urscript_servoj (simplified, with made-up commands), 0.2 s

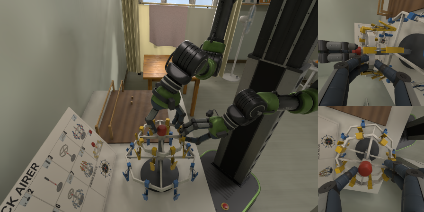R joints -24 16 102 -23 -88 -146, 561 -56 262, -5 1 -100, -96 29 5, 60, tips 0 -39 145, 12 38 146, -12 38 147. L joints -25 -14 112 5 -63 -10, 507 -11 221, 80 -54 -25, -21 14 -97, 9, tips 0 14 144, 12 -12 146, -12 -12 146. Torso joints 770. Base. Camera 869 262 662, -53 -61 -58, -77 64 3
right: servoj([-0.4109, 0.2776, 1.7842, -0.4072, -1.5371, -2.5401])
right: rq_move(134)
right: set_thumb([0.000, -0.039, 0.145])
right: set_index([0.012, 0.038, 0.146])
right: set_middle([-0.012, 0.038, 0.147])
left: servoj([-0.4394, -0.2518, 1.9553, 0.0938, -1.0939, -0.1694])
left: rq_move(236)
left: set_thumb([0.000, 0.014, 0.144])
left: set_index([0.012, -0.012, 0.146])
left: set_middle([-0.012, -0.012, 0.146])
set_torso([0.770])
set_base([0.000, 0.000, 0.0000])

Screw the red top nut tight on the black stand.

right: servoj([-0.3902, 0.2607, 1.8121, -0.2886, -1.4945, -2.7196])
left: servoj([-0.4388, -0.2524, 1.9571, 0.0937, -1.0998, -0.1709])
left: rq_move(255)
left: set_thumb([0.000, -0.005, 0.135])
left: set_index([0.012, 0.006, 0.137])
left: set_middle([-0.012, 0.004, 0.139])
set_base([0.000, 0.000, -0.0003])
